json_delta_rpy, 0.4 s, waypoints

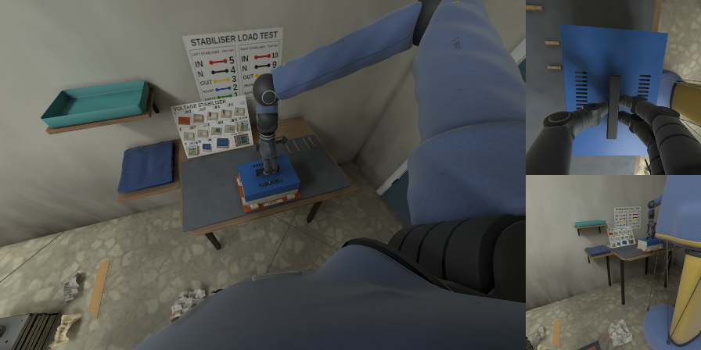R 612 -198 956, -5 -1 -100, -100 2 5, 12, tips 0 -18 176, 15 16 178, -15 16 177. Base. Head -17 53. Camera 128 -28 1584, 58 -17 -80, -29 -96 0

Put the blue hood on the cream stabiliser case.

{"arm": {"position": {"x": -0.2, "y": 0.1, "z": 0.0}, "grip": 0.07, "thumb": {"thumb_x": 0.0, "thumb_y": -1.1, "thumb_z": 0.0}, "index": {"index_x": 0.0, "index_y": 1.1, "index_z": 0.0}, "middle": {"middle_x": 0.0, "middle_y": 1.1, "middle_z": 0.0}}, "head": {"pan": -0.1, "tilt": 0.0}}
